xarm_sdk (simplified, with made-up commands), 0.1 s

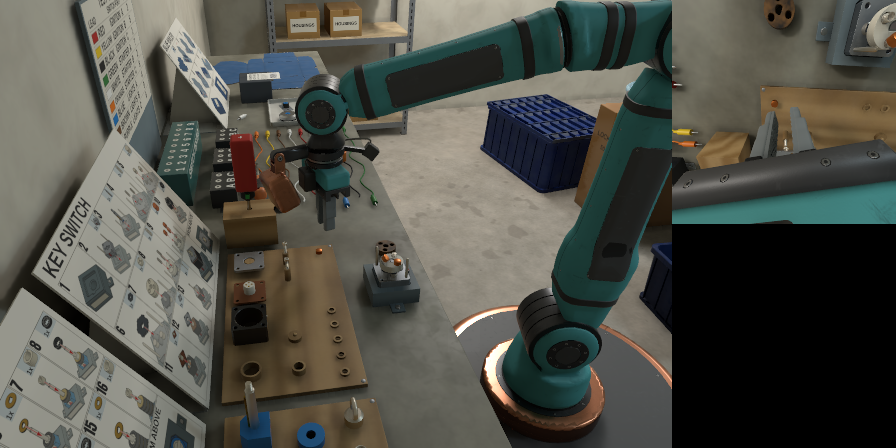R 483 -224 86, 0 0 -100, -2 100 0, 18. Camera 791 529 596, -34 -77 -54, -91 41 -1
arm.set_servo_cartesian([483.1, -223.6, 85.8, 180.0, -0.1, -179.1])
arm.set_gripper_position(136)

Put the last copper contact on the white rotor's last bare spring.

arm.set_servo_cartesian([493.1, -242.5, 46.4, 179.9, -0.2, -173.1])
